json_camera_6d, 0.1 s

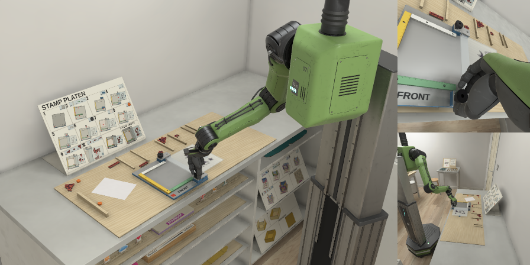R -6 159 1794, 8 90 42, -36 -37 86, 29, tips 16 25 124, 24 70 126, 6 69 125, -10 42 60. Base. Camera 1067, 2 -87 -49
{"arm": {"position": [-0.006, 0.159, 1.794], "rotation": [-0.930, 0.220, -0.296, -0.360, -0.367, 0.858], "gripper": 0.029, "thumb": [0.016, 0.025, 0.124], "index": [0.024, 0.070, 0.126], "middle": [0.006, 0.069, 0.125], "ring": [-0.010, 0.042, 0.060]}, "base": [0.000, 0.000, 0.000]}

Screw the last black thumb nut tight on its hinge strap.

{"arm": {"position": [-0.005, 0.159, 1.794], "rotation": [-0.680, 0.305, -0.667, -0.733, -0.245, 0.635], "gripper": 0.029, "thumb": [0.015, 0.025, 0.124], "index": [0.024, 0.069, 0.126], "middle": [0.006, 0.068, 0.125], "ring": [-0.010, 0.041, 0.065]}, "base": [0.000, 0.000, -0.001]}
